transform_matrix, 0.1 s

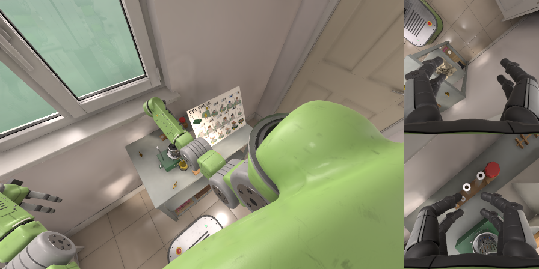R 695 -242 168, 33 -28 -90, -63 -78 1, 33, tips 18 -25 146, 18 25 146, -18 25 147, -18 -25 147. L 557 375 258, 0 0 -100, 69 73 0, 107, tips 18 62 147, 18 -61 147, -18 -62 147, -18 62 146. Base. Camera 92 -44 851, 47 -36 -80, -61 -79 0
right matrix: 0.702 -0.632 0.328 0.695 -0.567 -0.775 -0.279 -0.242 0.430 0.010 -0.903 0.168; gripper: 0.033; thumb: 0.018 -0.025 0.146; index: 0.018 0.025 0.146; middle: -0.018 0.025 0.147; ring: -0.018 -0.025 0.147
left matrix: -0.726 0.687 0.000 0.557 0.687 0.726 -0.002 0.375 -0.001 -0.001 -1.000 0.258; gripper: 0.107; thumb: 0.018 0.062 0.147; index: 0.018 -0.061 0.147; middle: -0.018 -0.062 0.147; ring: -0.018 0.062 0.146
base: 0.000 0.000 0.000

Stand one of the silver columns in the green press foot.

right matrix: 0.805 -0.443 0.396 0.716 -0.398 -0.897 -0.194 -0.252 0.441 -0.002 -0.898 0.155; middle: -0.018 0.026 0.146; ring: -0.018 -0.025 0.146
left matrix: -0.726 0.687 -0.001 0.558 0.687 0.726 -0.001 0.374 0.000 -0.001 -1.000 0.257; gripper: 0.108; thumb: 0.018 0.063 0.147; index: 0.018 -0.062 0.147
